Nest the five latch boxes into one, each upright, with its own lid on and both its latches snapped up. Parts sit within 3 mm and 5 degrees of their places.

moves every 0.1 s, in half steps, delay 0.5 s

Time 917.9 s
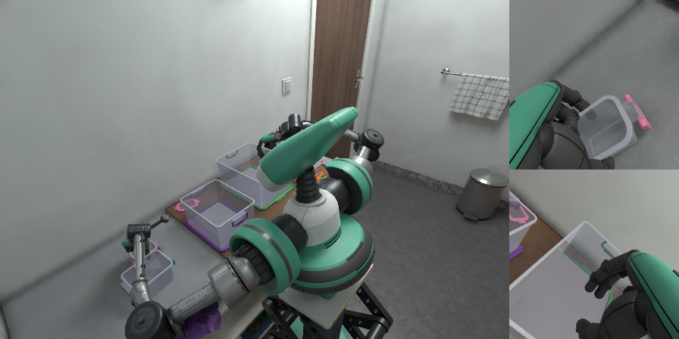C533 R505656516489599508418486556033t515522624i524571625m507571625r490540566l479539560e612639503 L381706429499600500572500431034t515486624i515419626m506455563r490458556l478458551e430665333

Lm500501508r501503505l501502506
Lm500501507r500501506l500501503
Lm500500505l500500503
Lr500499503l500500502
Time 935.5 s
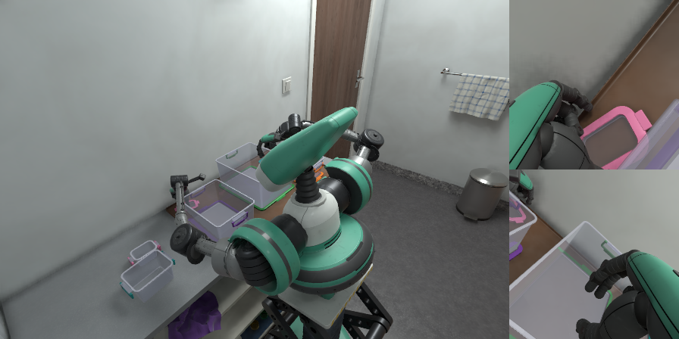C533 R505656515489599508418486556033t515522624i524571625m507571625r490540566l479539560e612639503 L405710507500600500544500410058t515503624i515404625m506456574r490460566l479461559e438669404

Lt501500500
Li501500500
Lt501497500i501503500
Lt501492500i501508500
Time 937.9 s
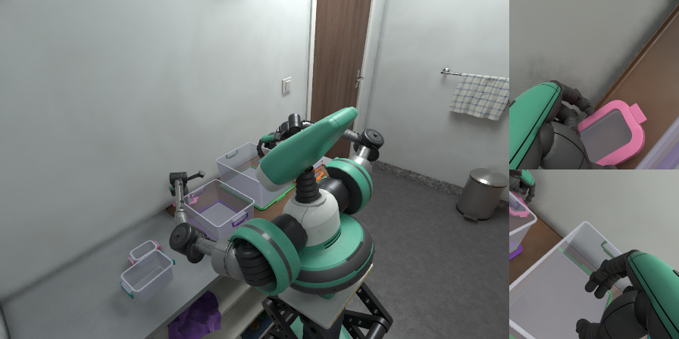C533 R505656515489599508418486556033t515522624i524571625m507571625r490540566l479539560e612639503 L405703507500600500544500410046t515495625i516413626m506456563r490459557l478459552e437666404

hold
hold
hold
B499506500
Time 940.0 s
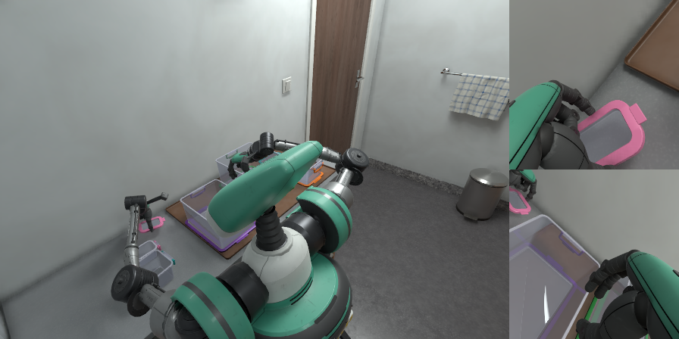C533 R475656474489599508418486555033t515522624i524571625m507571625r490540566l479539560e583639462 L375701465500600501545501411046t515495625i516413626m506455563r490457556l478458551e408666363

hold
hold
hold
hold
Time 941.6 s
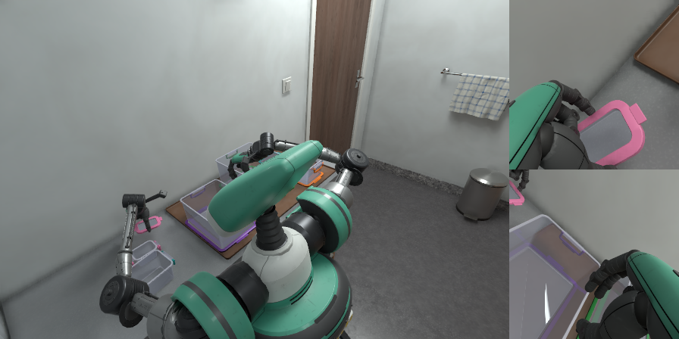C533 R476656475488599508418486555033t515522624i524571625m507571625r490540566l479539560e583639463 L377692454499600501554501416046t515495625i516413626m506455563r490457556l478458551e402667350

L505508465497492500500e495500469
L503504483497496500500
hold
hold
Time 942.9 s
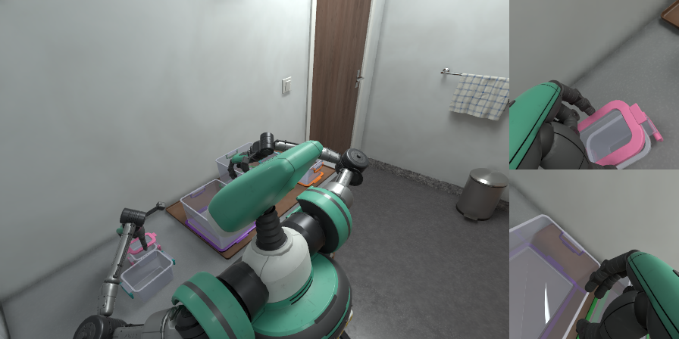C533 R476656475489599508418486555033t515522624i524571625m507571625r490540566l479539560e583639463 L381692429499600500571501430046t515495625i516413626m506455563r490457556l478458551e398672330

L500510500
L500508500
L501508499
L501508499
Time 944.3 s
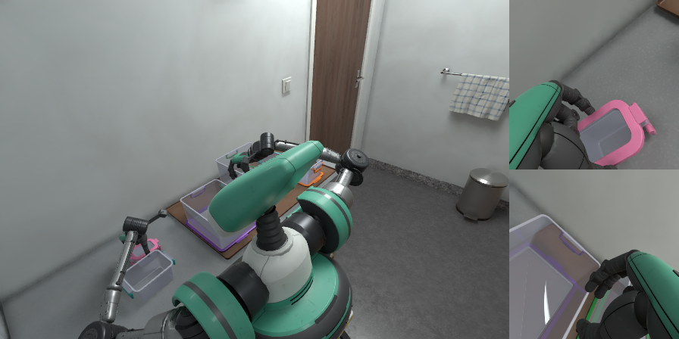C533 R476656475488599508418486555033t515522624i524571625m507571625r490540566l479539560e583639463 L381699429500600501571501430046t515495625i515413626m506455563r490457556l478458551e399674329

L497500497
L499502496
L501500496
L503498497
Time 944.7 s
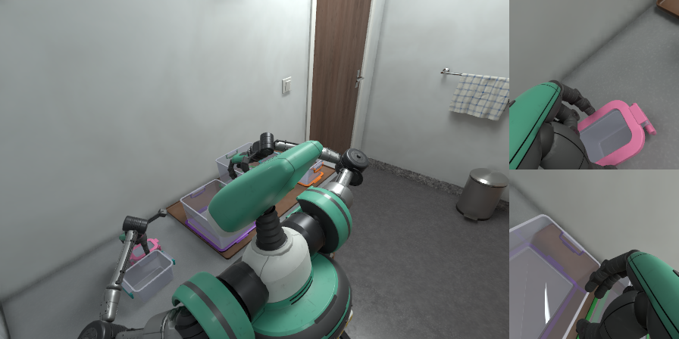C533 R476656475489599508418486555033t515522624i524571625m507571625r490540566l479539560e583639463 L381699429500600500571500430046t515495625i515413626m506455563r490457556l478458551e399674329

L504498499
L504500499
L503500500
L503500503
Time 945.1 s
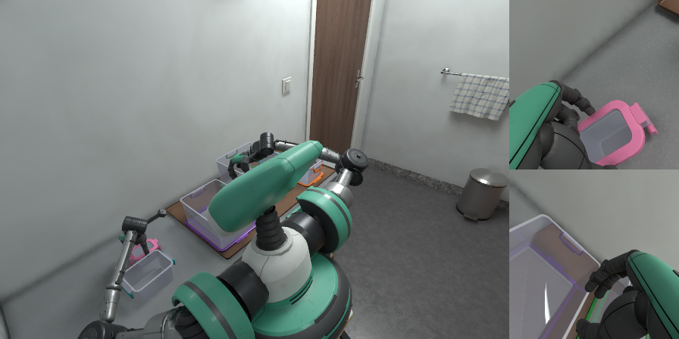C533 R476656475489599508418486555033t515522624i524571625m507571625r490540566l479539560e583639463 L380699429500600500571500430046t515495625i516413626m506455563r490457556l478458551e399674328

hold
L501500504
hold
L497500503t502489500i500510500
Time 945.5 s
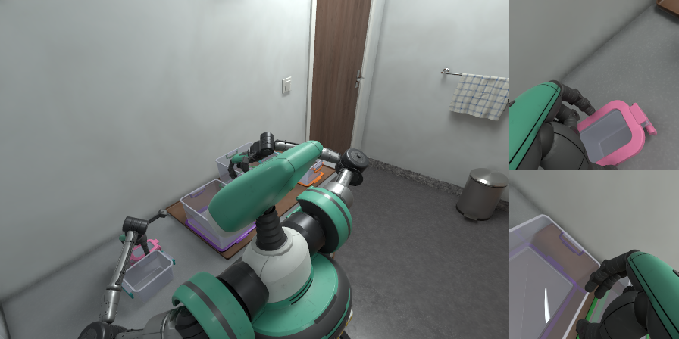C533 R476656475489599508418486555033t515522624i524571625m507571625r490540566l479539560e583639463 L381699428500600500571500430046t515495625i516413626m506455563r490457556l478458551e399674328

hold
L497500500
L499500499
L500502494
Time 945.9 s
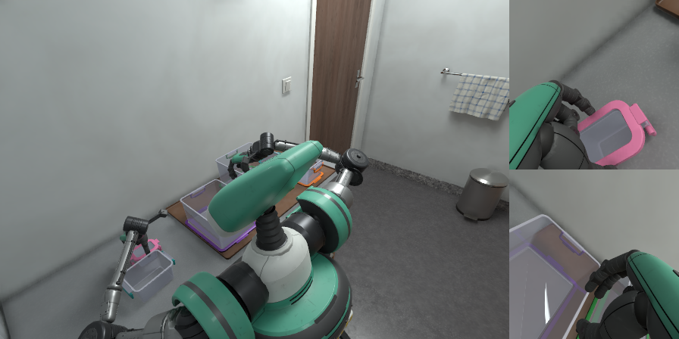C533 R476656475489599508418486555033t515522624i524571625m507571625r490540566l479539560e583639463 L381699429500600500571500430046t515495625i516413626m506455563r490457556l478458551e399674329

L501504496
L501504499
Lt499489500
hold
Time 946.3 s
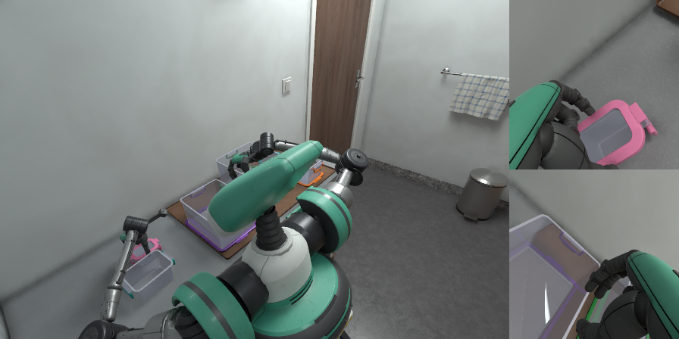C533 R476656475489599508418486555033t515522624i524571625m507571625r490540566l479539560e583639463 L381699429500600500571500430046t516495625i515413626m506455563r490457556l478458551e399674329

L500500500
hold
Lt500492500i500508500
Lt500497500i500503500
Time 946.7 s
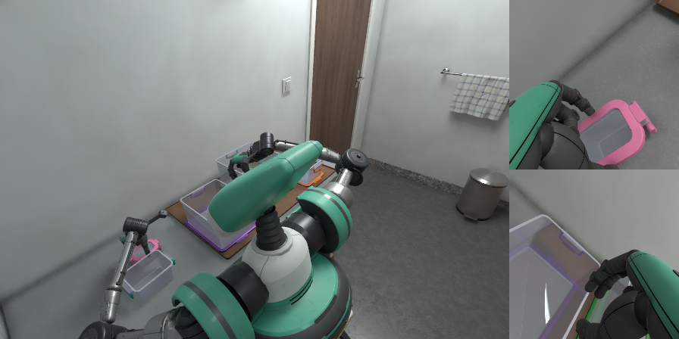C533 R476656475489599508418486555033t515522624i524571625m507571625r490540566l479539560e583639463 L381700429500600500571500430046t516495625i515413626m506455563r490457556l478458551e399675328

Lt500501500i500499500
Lt500501500i500499500
Lt500502500i500498500
Lt500502500i500498500
Lt500505500i500494500m500500502r500501501l500501501
Lt500505500m500501506r500501502l500500503
Lr500502506l500501504
Li500498500m500500506r500501504l501502506
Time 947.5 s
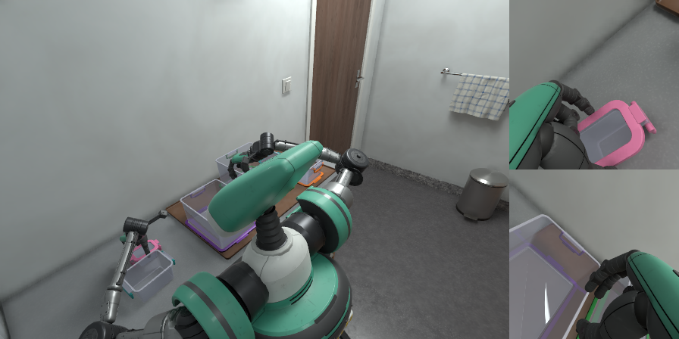C533 R476656475489599508418486555033t515522624i524571625m507571625r490540566l479539560e583639463 L381700429500600500571500430050t515497625i515410626m506455563r490457556l478458551e399675328

L500498500m500500506r500502507l501502503
L500492500m500500505r500501505l500501502
L500480500l500500502
L501464499r500500502
L500448500m500500501
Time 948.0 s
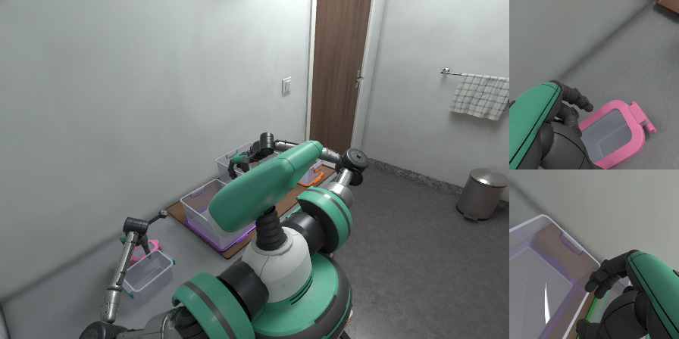C533 R476656475489599508418486555033t515522624i524571625m507571625r490540566l479539560e583639463 L381700429500600500571500430057t515502625i515404626m506456569r490459560l478459555e399675328

L500438500
L500438500l501501501e491472511
L500450500
L500466500
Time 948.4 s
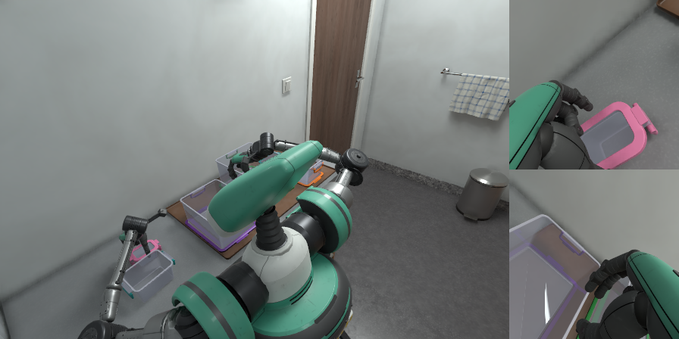C533 R476656475489599508418486555033t515522624i524571625m507571625r490540566l479539560e583639463 L381697429500600500571500430058t515502625i515404626m506456574r490460565l478460558e399673329

L500484500
L500494500
hold
hold
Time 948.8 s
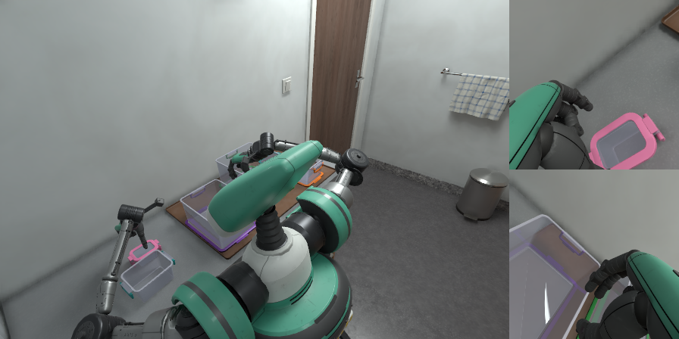C533 R476656475489599508418486555033t515522624i524571625m507571625r490540566l479539560e583639463 L381684429500600500571500430058t515502625i515404626m506456574r490460566l479461559e397668332

B499500500
B490500500
B475500499
B460500499
B454501499
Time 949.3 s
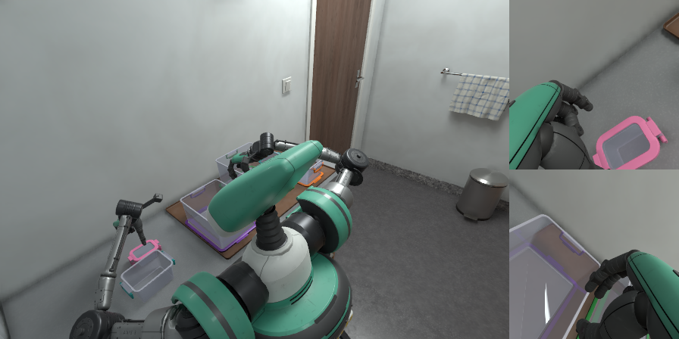C533 R476656475489599508418486555033t515522624i524571625m507571625r490540566l479539560e583639463 L381682429500600500571500430058t515502625i515404626m506456574r490460566l479461560e397668332

B457501500
B470500499
hold
hold
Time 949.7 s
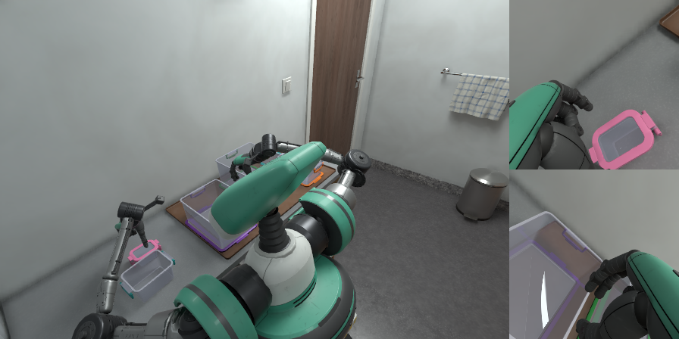C533 R481657470489599507418487556033t515522624i524571625m507571625r490540566l479539560e590639456 L387683424501600500571499429057t515502625i515404626m506456574r490460566l479461560e403668326

hold
hold
hold
hold
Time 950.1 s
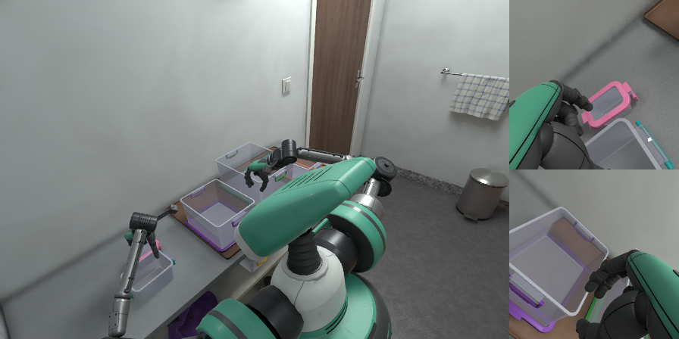C533 R493655458488599508418485556033t515522624i524571625m507571625r490540566l479539560e599639446 L399681412499600501571501429057t515502625i515404626m506456574r490460566l479461560e413668317

hold
hold
hold
hold
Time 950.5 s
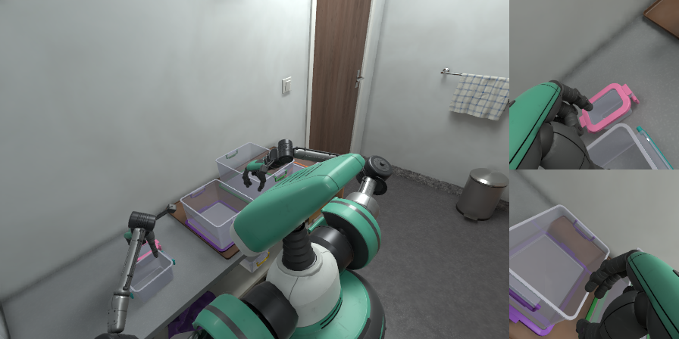C533 R491656460489599508418486556033t515522624i524571625m507571625r490540566l479539560e599639447 L397682414500600500571500429057t515502625i515404626m506456574r490460566l479461560e412668318

hold
Rt500499501i500502501m500499500
Rt500491502i499512502m499490494
Rt500479501i496524501m498479477
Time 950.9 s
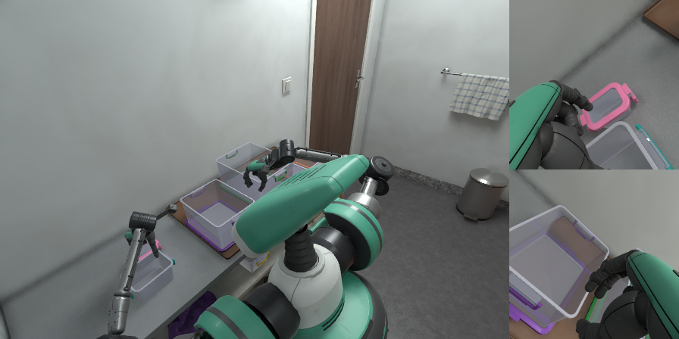C533 R491657460489599508418486556033t515522624i524571625m507571625r490540566l479539560e599639447 L397683414500600500571500429057t515502625i515404626m506456574r490460566l479461560e412668318

Rt500471499i496530498m499474459
Rt500474497i494523496m501484459
Ri494512497m501494473
Rt500493498
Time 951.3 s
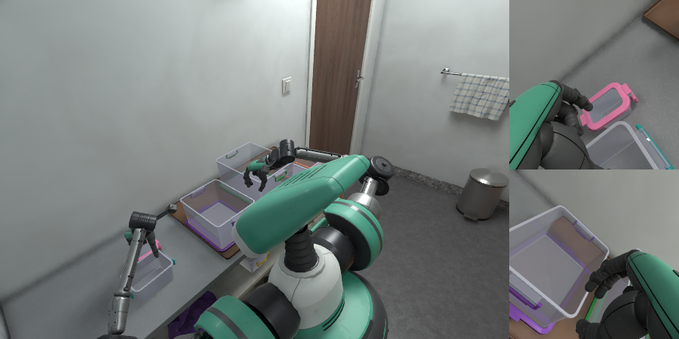C533 R492656460489599508418486556036t515520625i524574627m506568624r490540566l479539560e599639447 L397682414500600500571500429057t515502625i515404626m506456574r490460566l479461560e412668318

Rm500500496
hold
Rt500503501
R493500498t500510502i500495502 Lt500494500i501505500
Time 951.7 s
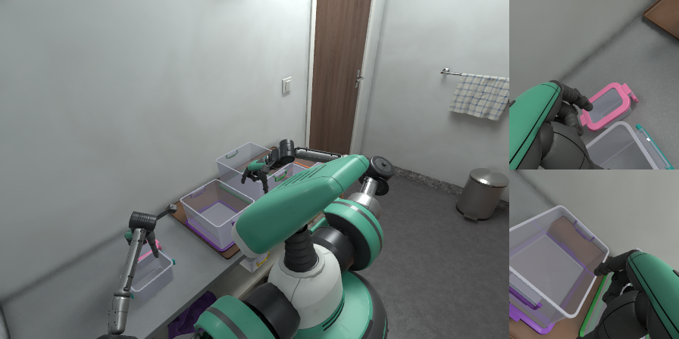C533 R492656460489599508418486556069t515490624i517604624m506544579r490540566l479539560e599639447 L397682414500600500571500429057t515502625i515404626m506456574r490460566l479461560e412668318

R482502496499500501500t500516501i500489501 L496498499501500499500t500489500i501511500
R462502492494502503500i500489501 L489498500503500497500t500489500i500510500
R441504491491502503500t500509499i500488500 L486496500504500496500t500489500i500510500
R420506489490504504500t500509500i500488500 L482496501506500494500t500498500i500502500
R405508486489504506500i500487500 L477496500507498493500t500494500i500506500m500500498r500500498l500500498
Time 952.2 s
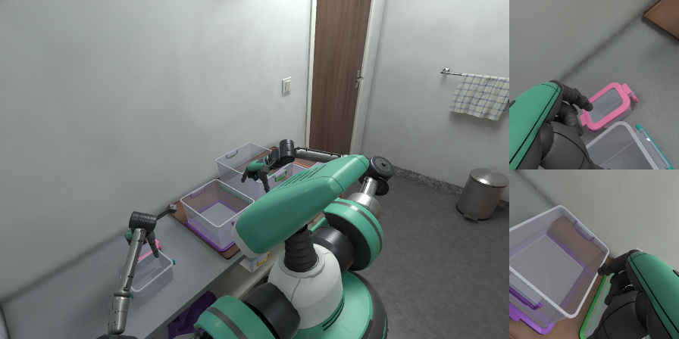C533 R491656460489599508418486556071t515489623i515605624m506544575r490540566l479539560e598639447 L397682414500600500571500429057t515502625i515404626m506456574r490460566l479461560e412668318

R398508485489504506500t500507500i500495500 L473496498507498493500t500498500i500503500m499500500r499500500l500499500
R396508482489504506500t500499500e408482523 L469494500509500492500t500499500i500502500m499500500l500500501
R394508483487504507500t500506500i500495500m500500499l500500499e405480514 L465494501510500490500t500494499i500507499m500500499r500500499l500500499
R394506483487504507500t500501500i500497500l500501500 L460496500513498490500t500500499i500502500m501500500r500500501l500500501
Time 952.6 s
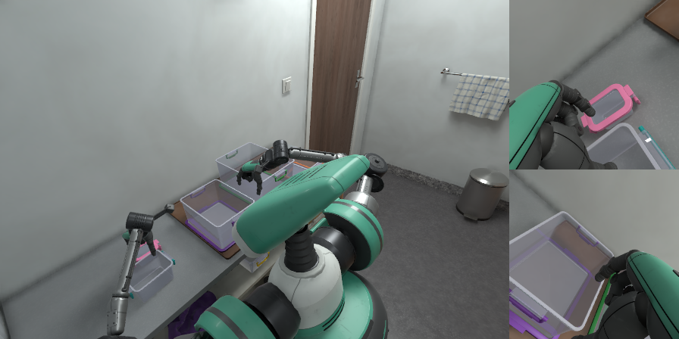C533 R482657458487599503419488557047t515505624i515591625m506544575r490540566l479539560e588636453 L395682414502600502571500429038t515490625i515416626m506456574r490460566l479461560e412668317

R396506485487504507500t500505500i500494500 L460500500514498489500t500495499i500506499m501500499r500500499l500500499
R396508482487506507500t501513498i501487498m500500497r500500497l500501498 L460504500513500487500t500502500i500497500m500500501r500500501l500500501
R397514483487506507500t500499500i500501500m501500500r499500500l500499500 L463512500511500489500
R400520483489504508500t500497500m500500501r500500501l500499500 L463516500511498489500
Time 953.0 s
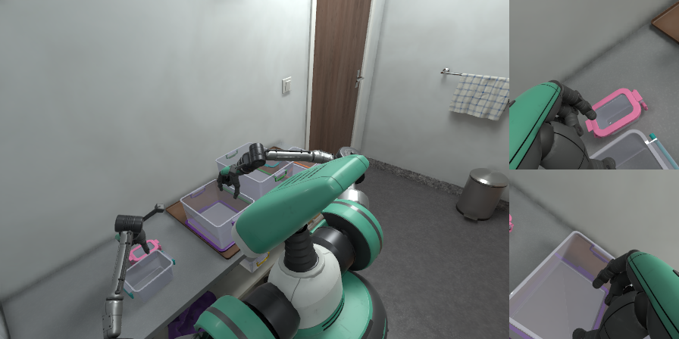C533 R460659454484599495421490561038t515511624i515583625m506544575r490540566l479539560e568632458 L389681415508599508571500430034t515487625i515419626m505456574r490460566l479461559e412668316

R405530486490504507500m500500502e422508483 L466522500511498492500
R412544488490504507500 L467524501511498492500
R420558489491504506500 L472528500509500492500
R425570489491504506500 L475528500507500493500
